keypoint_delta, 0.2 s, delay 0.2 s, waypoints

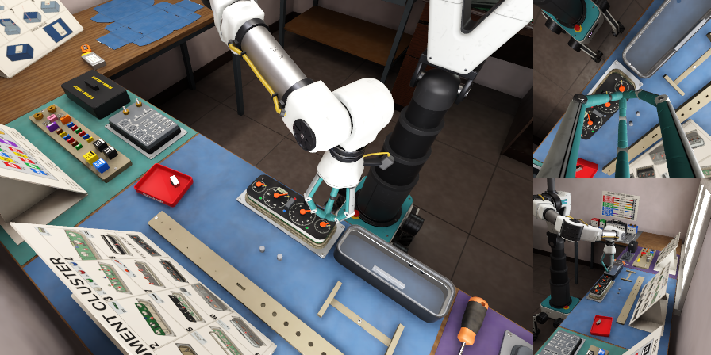R 134 578 353, 0 100 0, -44 0 -90, 0, tips 0 -5 199, 6 3 200, -4 4 200. Base. Camera 684, 0 79 62, 100 0 0

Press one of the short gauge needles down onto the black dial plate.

R500536500497499501502499499t500505498i493497497m506496497 B500500500
